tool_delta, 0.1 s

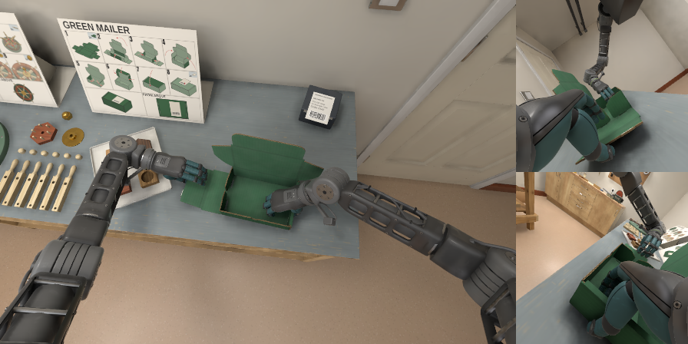R 76 780 169, 1 100 -6, -100 1 2, 53, tips 16 7 124, 21 77 125, 4 75 123, -12 74 122. L -199 759 263, 57 81 -13, -79 58 17, 52, tips 15 -14 124, 21 -80 125, 4 -80 125, -13 -81 121. Base. Head 0 69. Camera 1617, 0 93 36, 100 0 0

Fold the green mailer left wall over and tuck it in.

R501497515504501501498t499505500i499501501m499503502r500500500 L500464497496500500499t500500500i500500500m500500500r500500500 E501500
